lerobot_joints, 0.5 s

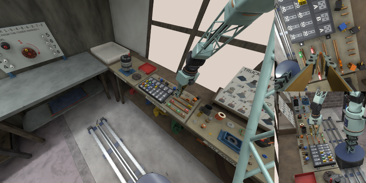R joints -33 39 108 -2 34 -33, 654 393 82, 0 -2 -100, 92 -39 1, 7. Torso joints 155. Base. Camera 35 267 711, 47 48 -74, 71 -70 0
{"j1.pos": -32.6, "j2.pos": 38.9, "j3.pos": 107.7, "j4.pos": -1.6, "j5.pos": 33.7, "j6.pos": -32.9, "grip.pos": 4, "t1.pos": 154.7, "forward.pos": 0.0, "left.pos": 0.0, "turn_left.pos": 0.0}

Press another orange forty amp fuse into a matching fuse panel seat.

{"j1.pos": -41.4, "j2.pos": 41.3, "j3.pos": 101.8, "j4.pos": 0.3, "j5.pos": 37.1, "j6.pos": 11.1, "grip.pos": 0, "t1.pos": 154.7, "forward.pos": 0.0, "left.pos": -0.2, "turn_left.pos": 0.0}
